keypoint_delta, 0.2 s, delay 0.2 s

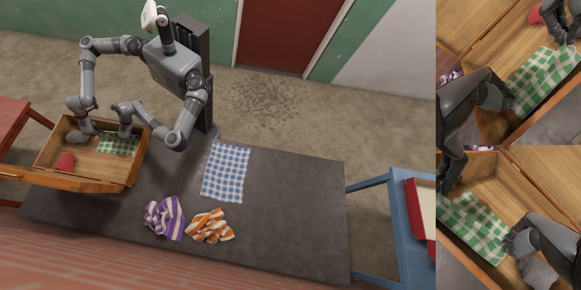R -700 1131 563, 4 98 21, 0 21 -98, 0, tips 17 39 123, 24 51 125, 6 50 125, -13 47 121. L -507 1132 541, 4 98 22, 34 -22 92, 0, tips 14 -40 124, 24 -52 125, 6 -51 125, -13 -48 121. Base. Camera 1999, 2 92 39, 100 -3 0

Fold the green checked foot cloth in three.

R495518473502494519502497519t506540476i498474486m500488493r499501500 L496518475504493521505497522t509457475i498526486m500514492r500500500 B500500500
